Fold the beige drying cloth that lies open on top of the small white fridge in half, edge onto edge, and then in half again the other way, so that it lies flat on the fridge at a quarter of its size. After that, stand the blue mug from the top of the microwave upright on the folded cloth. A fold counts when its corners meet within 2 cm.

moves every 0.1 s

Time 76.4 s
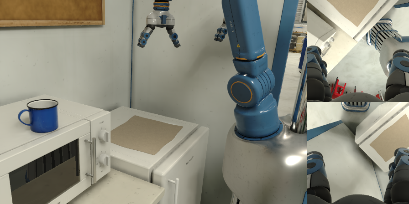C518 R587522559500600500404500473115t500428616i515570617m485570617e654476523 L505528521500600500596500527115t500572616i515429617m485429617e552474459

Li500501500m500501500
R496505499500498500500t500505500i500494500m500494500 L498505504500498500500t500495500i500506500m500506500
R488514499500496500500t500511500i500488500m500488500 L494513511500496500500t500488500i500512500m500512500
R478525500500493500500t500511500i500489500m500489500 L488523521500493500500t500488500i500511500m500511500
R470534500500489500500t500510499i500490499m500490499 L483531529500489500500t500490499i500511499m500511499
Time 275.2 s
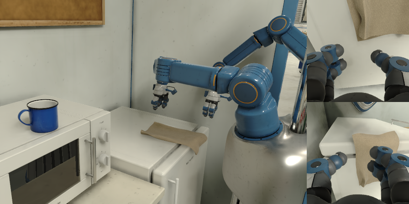C518 R575615573486598487452482414036t500470616i515528617m485529618e638512559 L511616597490599498451493413043t500534616i515468618m484468618e516554522

R500496500502500499500 L500496500
hold
hold
hold
L506503491e494505494
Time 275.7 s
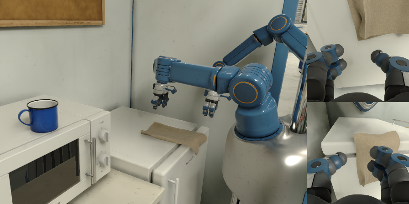C518 R575615573487598488452483414036t500470616i515528617m485529618e637511558 L511615597490600498451494413043t500534616i515468618m484468618e515554521

L514507482500500501500
L520511475499500501500
L523512472499500501500
L521511476499500501500e490509485
L516508483e497542489
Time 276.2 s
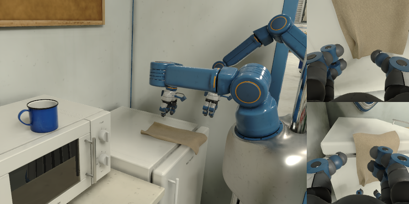C518 R575614573487598487452483414036t500470616i515528617m485529618e637511558 L522621585488599497451491414043t500534616i515468618m484468618e509557513

L512507486e502559488
L510507485e506552490
L514509481499500501500e511550489
L520514475e517556487
L517518478499500501500e516546487
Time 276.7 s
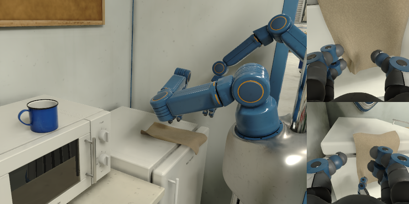C518 R575615573487598487452483414036t500470616i515528617m485529618e637511559 L531627575488599496451491413043t500534616i515468618m484468618e514587506

L508522487e509526490
L500522495e501509493
L495519500e496498496
L491512503e493490499
L488505505e493488501
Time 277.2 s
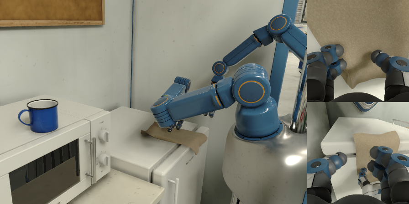C518 R575615573487598487452483414036t500470616i515528617m485529618e637511558 L529636574487599496451490413043t500534616i515468618m484468618e514592503

L486501506
L487500507
L487499507
L487499507
L486500507
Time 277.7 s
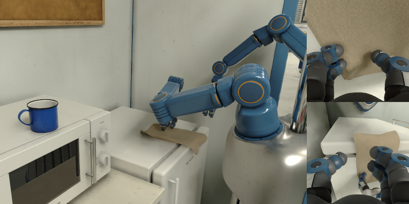C518 R575615573487598487452483414036t500470616i515528617m485529618e637511558 L521636578487599495451490414043t500534616i515468618m484468618e513588504

L486500506
L487500506
L488500506
L488499506
L489499507
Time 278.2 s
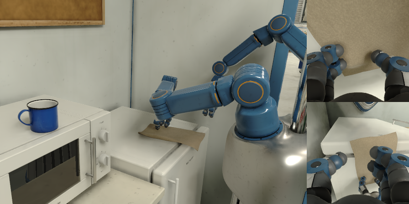C518 R575615573487598487452483414036t500470616i515528617m485529618e637511558 L514637581487599495451490414043t500534616i515468618m485468618e513586506

L489500507m500499500
L489500506
L489500506
L490499507
L490499507
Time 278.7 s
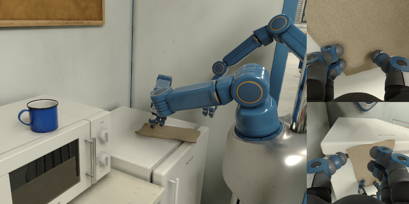C518 R575615573487598487452483414036t500470616i515528617m485529618e637511558 L508637585487599495451490414044t500534616i515468618m485467618e514583509

L489500506
L488500506
L489499506
L491496507
L492492507
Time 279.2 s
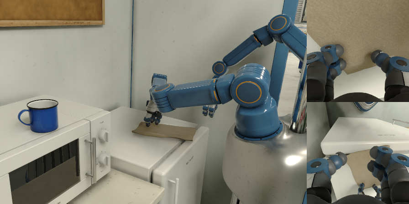C518 R575615573487598487452483414036t500470616i515528617m485529618e637511558 L502636588487599496451490414044t500534616i515468618m485467618e515581513

L497484506
L502476504
L505471504
L506470504
L506473504
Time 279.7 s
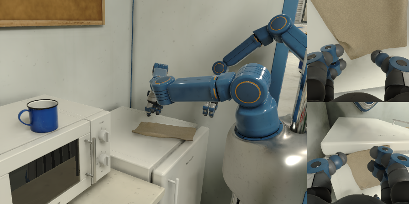C518 R575615573487598487452483414036t500470616i515528617m485529618e637511558 L504622591487599496451490414044t500534616i515468618m485467618e514574516

L505478503e502493505
L503486502
L501495500
L500499499
hold
Lm500501500
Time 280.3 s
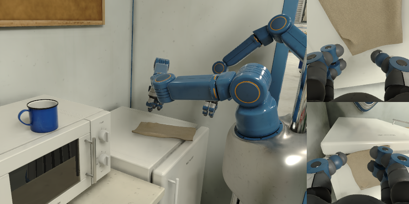C518 R575615573487598487452483414036t500470616i515528617m485529618e637511558 L505617592487599496451490414044t500534616i515468618m485467618e515572517

L500501501500507500500t500505500i500495500m500496500
L501503503501519498500
L501505504502528496500
L500507504503533496500
L501507505503535496500
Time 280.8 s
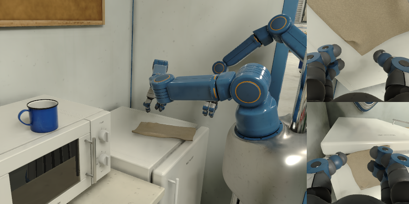C518 R575615573487598487452483414036t500470616i515528617m485529618e637511558 L505620593491600503422495438052t500538616i515463618m485464618e513572515

L501508505502536495500
L501509505502536495500
L501511505503536496500e501506499
L501515504503533496500e503508501
L501518502502528496500e504507501
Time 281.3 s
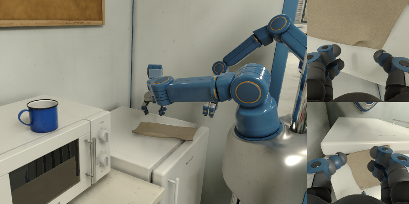C518 R575615573487598487452483414036t500470616i515528617m485529618e637511558 L505625596502600509400503494053t500539616i515463618m485463618e513574514

L500518501501521498500e505507501
L500516500501514499500
L501511499501507499500
L500504499
hold
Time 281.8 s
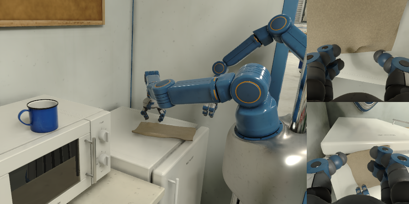C518 R575615573487598487452483414036t500470616i515528617m485529618e637511558 L505633596509599510403506523053t500539616i515463618m485463618e515577515

L500499500500500500500
hold
hold
L500503500500500501500
L499509500500500502500
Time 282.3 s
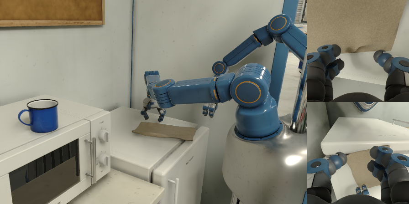C518 R575615573487598487452483414036t500470616i515528617m485529618e637511558 L505633596508599510403506523053t500539616i515463618m485463618e515577515

L499512500501500503500
L500511500
L500509500
L500507500500500501500
L500504500
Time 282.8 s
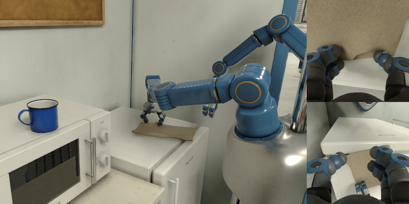C518 R575615573487598487452483414036t500470616i515528617m485529618e637511558 L505638597505599510403503523053t500538616i515463618m485463618e516579515

hold
R499500500 L500503500
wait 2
L499503500t500507500i500494500m500494500
R500500500 L498503500t500514499i500487499m500488499
L497503501t500517499i500485499m500489500
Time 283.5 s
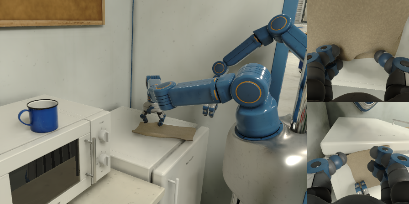C518 R575615573487598488452483414036t500470616i515528617m485529618e637511558 L505639597504599511403502523056t500540616i515461617m485461618e516579515

L496503501t500516499i500485499
L497503500t500512499i500488499
L496502500t500509499i500491499
L496502500
L496502500t500503500i500494500
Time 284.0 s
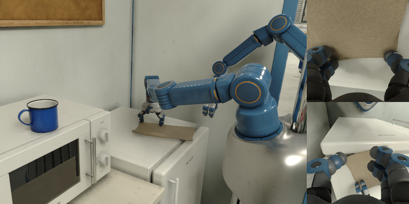C518 R575615573487598487452483414036t500470616i515528617m485529618e637511558 L503639597505599510403502523083t500555615i515447616m485452618e516579516

Lt500496501i500503501m500502500
L498501500t500490501i500508501m500505499
Lt500486500i500512500m500509499
Li500512500
Li500510500m500506500
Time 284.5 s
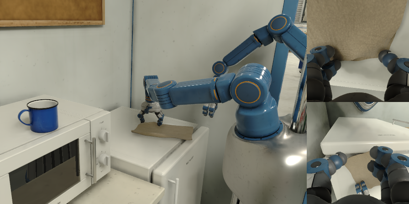C518 R575615573487598487452483414036t500470616i515528617m485529618e637511558 L502639597505599510403502523069t500547616i515453617m485457617e517578516

Lt500494500i500508500m500505500
Lt500497500m500503500
hold
hold
Lm500501500
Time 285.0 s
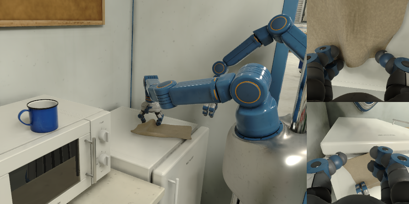C518 R575615573487598487452483414036t500470616i515528617m485529618e637511558 L502639597505599510403502523057t500541615i515460617m485463617e517578516

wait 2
L500499500t500500501i501501501
L499496500
L499491500
L501486499t500502500i500498500m500496500
L503480499t500507500i500492500m500490501
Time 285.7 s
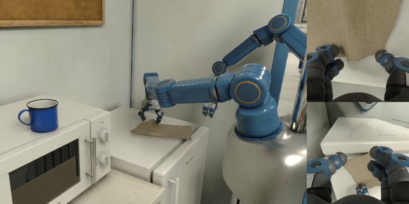C518 R575615573487598487452483414036t500470616i515528617m485529618e637511558 L502635597505599510403502523058t500542616i515460617m485462617e516577516

L503476499t500509500i500490500m500489501
L503475499i500492500m500491500
L505476498
L504479498
L503484499
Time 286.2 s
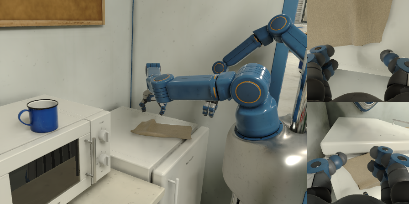C518 R575615573487598487452483414036t500470616i515528617m485529618e637511558 L504622597505599510403502523075t500550616i515452617m485452617e513571514

L501491500
hold
hold
R500502498504494501500t500497500i500503500m500503500 L505504491499498500500t500498500i500503500m500503500e497508494
R499505497508488501500t500492500i500508500m500508500 L510509482497496500500t500492500i500508500m500509500
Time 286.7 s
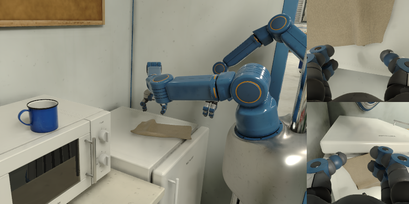C518 R575616573486599490457485411039t500469616i515530617m485530618e637511558 L506622594505599509402503521074t500549616i515453617m485452617e512572513

R499505496510485502500t500486500i500514500m500513500 L513512476496495501500t500488500i500512500m500512500
R500505496511484502500t500483500i500517500m500517500 L514513473495495501500t500496500i500502500m500502500
R500506497511484502500t500481500i500519500m500519500 L515515472495495500500t500494499i500505499m500505499
R499506496510484502500 L514515474495494500500t500498500i500502500m500502500
R499506496510484502500 L512516479496495500500t500495500i500505500m500505500
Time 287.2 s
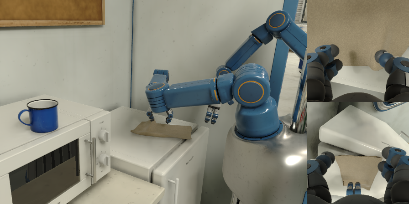C518 R574619571483599504483501401078t500449616i515549618m485549618e633507554 L513629582503600502401503511058t500540616i515460617m485460617e508578504

R499506497511484503500e483490485 L509517485497497500500t500496500i500503500m500503500e501514491
R500506496511484503500 L506516492t500488497i500509498m500509498
R499506496511484502500 L503514496t500498500i500501500m500501500
R499506496511484502500 L501513498t500501500i500501500m500501500
R500507496510484502500 L502511499
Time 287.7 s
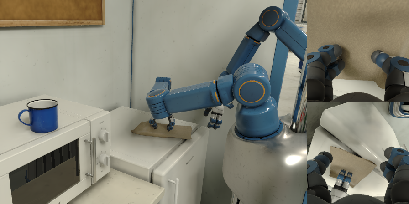C518 R574623569474595518517523404086t500445616i515553618m485553618e621502542 L516638578503600499400503509047t500535615i515465617m485465617e509583501

R500507496510484502500 L505506496500504500500m500499501
R499506496511485502500 L509502493500508500500
R498504497511485503500 L512502492500510500500t500501501
R499505498511484503500 L512502492500511499500
R500506498511484502500 L513502492500511499500
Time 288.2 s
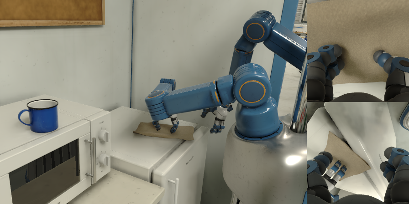C518 R574626567462589526542542420086t500445616i515553618m485553618e597509517 L521639575502600500403502524051t500538616i515465617m485464618e508584499

R499506498511484502500 L514502492499510499500
R498506497511484503500 L514502491499510499500
R499507497511484503500 L514502491499510499500t500498500e500505496
R500507497511484502500 L514502492499509499500
R500506497510485502500 L513502492499509499500
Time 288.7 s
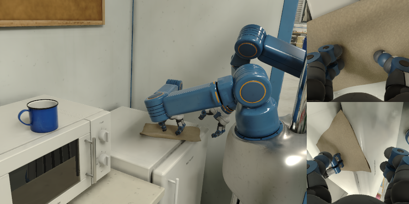C518 R573629565449581530561558446086t500445616i515553618m485553618e587522506 L529639571502600499409502541051t500538616i515465617m485464618e508585497

R499505497509486502500 L513502492500509499500t500498500
R499505497508488502500 L512502493500508498500t500498500
R500503499504493501500 L508502495t500497500
R501501500501498500500 L503502498499502499500
hold
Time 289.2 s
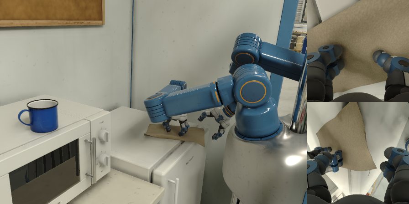C518 R573631565443577529566564461086t500445616i515553618m485553618e584529504 L532639569502600499413502549050t500537616i515465617m485464618e507585496

hold
hold
hold
L501502499500500501500
L501502499502500503500
L501502499502502503500
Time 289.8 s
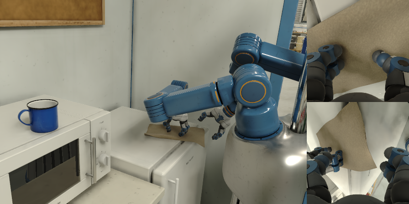C518 R573631565443577529566564461086t500445616i515553618m485553618e584529504 L533639569499600501413499549049t500536616i515465617m485464618e507585495

L500502498500504501500t500500499
L499502498499506500500
L498502497500508500500t500501500
L498502496500510500500t500501500
L498501495500511500500i500499501m502498501e499501496
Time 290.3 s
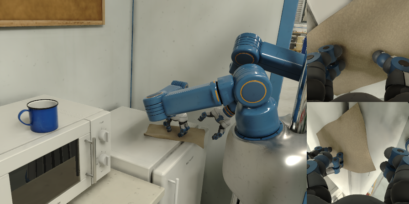C518 R573631565443577529566564460086t500445616i515553618m485553618e584529504 L533639568499600501420499560048t500536616i515465617m483466617e506584494

L498501496500511501500
L498502497500510501500
L498502496500510500500t500501500m502498500
L498502496500510500500
L498502497500510501500i501499500
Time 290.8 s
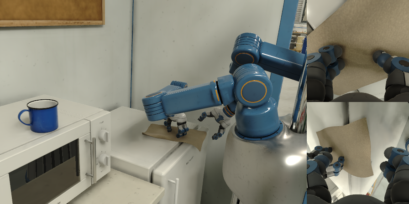C518 R573631565443577529566564461086t500445616i515553618m485553618e584529504 L532639566499600501434499575050t500537616i514465617m485465617e505583493

L498502497500508501500
L498502498501506500500i502499500
L498501498501505500500i502499501
Li503499501m500499501
hold
